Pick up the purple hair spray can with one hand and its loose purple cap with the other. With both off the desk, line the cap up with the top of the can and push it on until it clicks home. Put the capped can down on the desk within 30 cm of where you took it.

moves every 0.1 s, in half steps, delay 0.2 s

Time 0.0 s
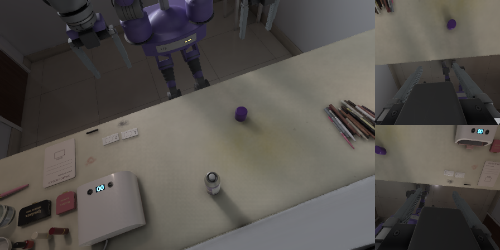C560 R434595351500600500405500469080e420544452 L541607391500600500405500469080e506540489

hold
R509508489497498498500 L499508494497504501500
R522520473490494494500 L499520487490508501500
R538534455484490488500 L498534477483512501500
R549546441477486483500 L498544470480518502500
R555552431474482481500 L496550465477522502500
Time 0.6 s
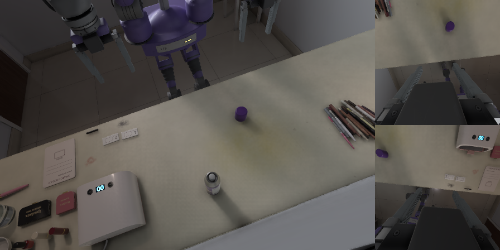C560 R437598347503600495406502466080e421544452 L540610389500600495404498473080e506540490

R559552429472482480500 L496552465476522501500
R560552431472484480500 L494552465474520500500
R557554432472484480500 L494550465474520500500
R556554434472482480500 L494550468476522501500
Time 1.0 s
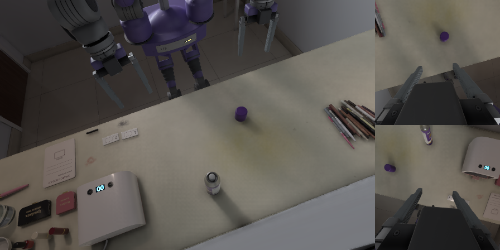C560 R450609332519596478412507453080e421545449 L540621382497598478401494489080e505540491

R559554433472482480500 L494552468476522501500
R558554435474484481500 L494552468476520501500
R557554436474484481500 L494550468476520501500
R556556438472484480500 L491550469476522501500
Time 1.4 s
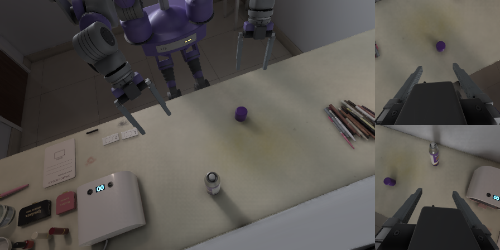C560 R463621318536586463420508441080e423548443 L538633375491592461400493506080e506540490

R555556440472484480500 L492552471476522501500
R553558441474484481500 L491552473476522504500
R552562443474482481500 L491552473476522504500
R548560450476484482500 L492548476478520501500
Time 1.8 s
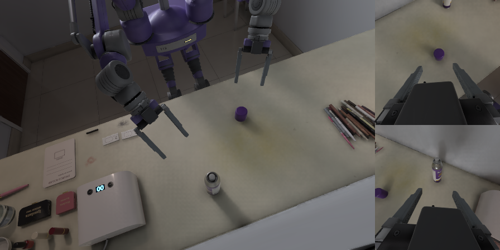C560 R475633305553571453429506430080e425556433 L537644368483583447403495523080e509543484

R539554461478486486500 L493542481481516500500
R529544473481490488500 L493532489485512502500
R520532484488492490500 L495524492487510501500
R510520492494496494500 L498514496
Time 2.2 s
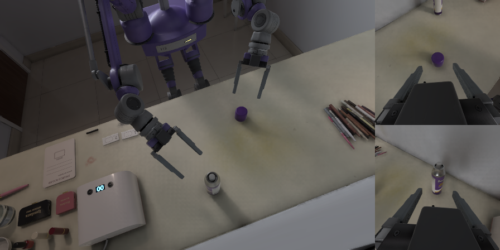C560 R484645295566555449438501422080e427568421 L535654363474574437407499537080e514547475

R502510497497498498500 L498506499498502499500
hold
hold
R503500499 L499502497
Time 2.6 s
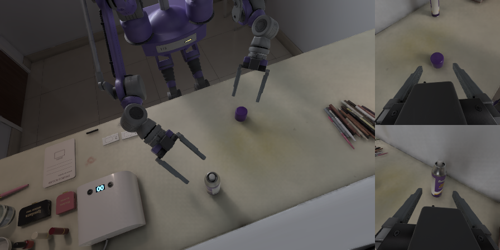C560 R486649293570550448440500420080e427574417 L534657363472571435408500540080e516550472

R515510488 L495512485
R527522477 L488524474
R540532466 L483536463
R547534463 L483540459
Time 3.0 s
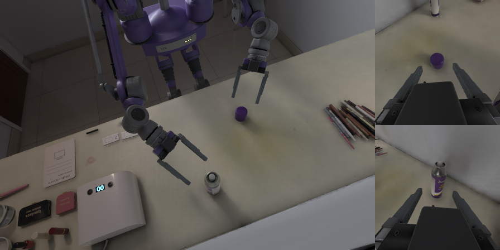C560 R488651291570550448440500420080e428575416 L533658361472571435408500540080e517550471

R542530467 L485538464
R535524475500500500484 L487532473500500500484
R525518483 L489522479
R516512489 L493516484
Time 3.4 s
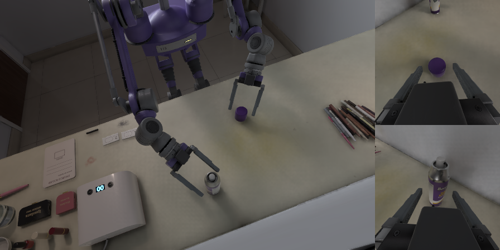C560 R498657284570550448440500420080e432587410 L530666353472571435408500540080e518556463

R509506494
hold
hold
R500500500500500500460 L500500500500500500460
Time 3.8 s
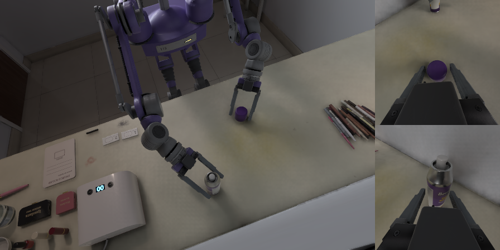C560 R501660282570550448440500420064e434592408 L529669350472571435408500540064e518559459

R500500500500500500460 L500500500500500500460
R500500500500500500460 L500500500500500500460
R500500500500500500490 L500500500500500500490
R500500500500500500490 L500500500500500500490
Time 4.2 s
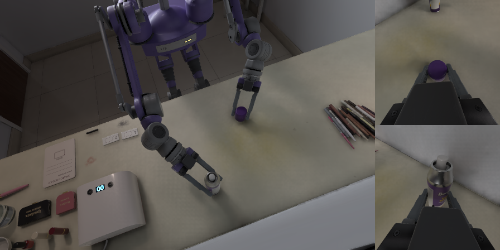C560 R501660282570550448440500420047e434593408 L529669350472571435408500540045e518559459

R500500500500500500490 L500500500500500500490
L500500500500500500490
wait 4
R499492502 L500476500
R501482503 L499448497
R503474507 L497420493
R504470512 L493402489
